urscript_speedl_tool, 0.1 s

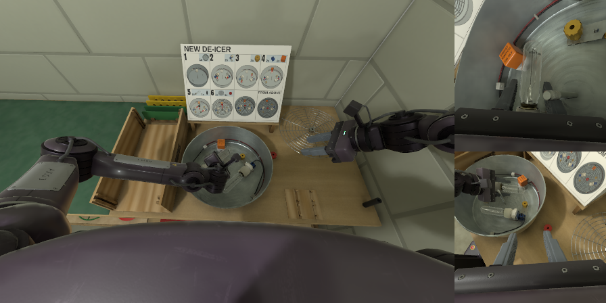R 250 437 282, -55 76 34, 53 0 85, 43. L -38 644 347, 0 68 73, 54 62 -57, 41. Base. Camera 687, 0 86 51, 100 0 0

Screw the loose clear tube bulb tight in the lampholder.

speedl(in_tool([-0.004, 0.005, -0.001, 0.00, 0.00, 0.00]), a=5) # right
rq_move(156) # right
speedl(in_tool([0.000, 0.000, 0.003, 0.20, 0.03, 0.11]), a=5) # left
rq_move(189) # left
set_base([0.000, 0.000, 0.00])
